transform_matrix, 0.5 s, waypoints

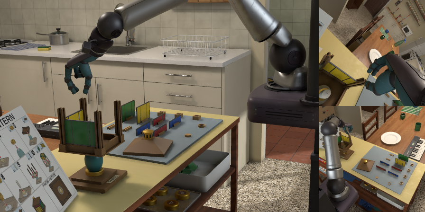R 611 366 1134, 8 -14 -99, 99 11 6, 20, tips 15 29 124, 24 64 126, 7 65 125, -10 40 63, -21 38 57. Base. Camera -282 1546 1460, 45 -86 -26, -89 -46 -3
matrix: -0.101 0.992 0.076 0.611 0.983 0.112 -0.143 0.366 -0.151 0.060 -0.987 1.134; gripper: 0.020; thumb: 0.015 0.029 0.124; index: 0.024 0.064 0.126; middle: 0.007 0.065 0.125; ring: -0.010 0.040 0.063; little: -0.021 0.038 0.057
base: 0.000 0.000 0.000

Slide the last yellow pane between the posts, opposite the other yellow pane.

matrix: -0.062 0.997 0.044 0.645 0.987 0.068 -0.149 0.160 -0.151 0.034 -0.988 1.131; middle: 0.006 0.065 0.125; ring: -0.010 0.040 0.066; little: -0.021 0.039 0.060
